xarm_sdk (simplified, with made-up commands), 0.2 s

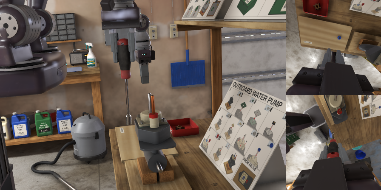R 331 -250 433, -1 -1 -100, 97 -24 -1, 32. L 436 187 284, 1 0 -100, 0 -100 0, 19. Base. Camera 267 -1110 533, 12 97 -23, 99 -14 -7
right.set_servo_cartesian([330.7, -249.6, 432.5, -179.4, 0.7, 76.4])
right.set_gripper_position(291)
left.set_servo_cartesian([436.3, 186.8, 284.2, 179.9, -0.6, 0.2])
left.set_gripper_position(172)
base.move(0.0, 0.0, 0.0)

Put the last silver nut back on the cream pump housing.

right.set_servo_cartesian([331.9, -228.0, 431.7, -179.0, 0.3, 91.9])
right.set_gripper_position(205)
left.set_servo_cartesian([436.8, 186.5, 284.4, 180.0, -0.6, 0.2])
base.move(0.2, -0.1, 0.0)
